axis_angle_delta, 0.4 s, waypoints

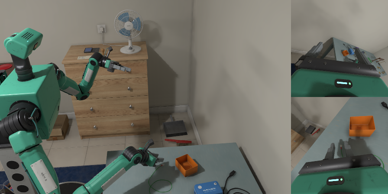R 677 -152 75, 65 47 -59, 58 -81 0, 32. L 533 294 397, 89 -39 -22, -27 -86 43, 110. Camera 578 -1171 1068, 4 86 -51, 100 -7 -4

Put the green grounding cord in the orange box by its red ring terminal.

right position: 0.1 0.0 0.1; rotation: -0.07 0.44 -0.89 0.2; gripper: 2.9
left rotation: -0.34 -0.06 0.94 0.1
